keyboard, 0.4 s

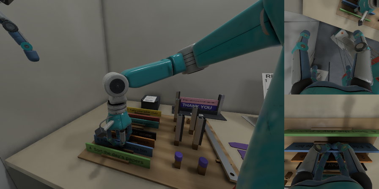R -78 272 292, 1 100 0, -48 1 88, 6, tips 0 -9 123, 9 0 123, 0 11 123, -11 0 123. L -250 -14 140, 0 100 0, 70 0 72, 126, tips 0 73 123, 73 0 123, 0 -73 123, -73 0 123. Base. Head -46 17. Camera 311, 0 30 95, 100 0 0

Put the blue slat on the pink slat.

R> d2 r33 w1 x6
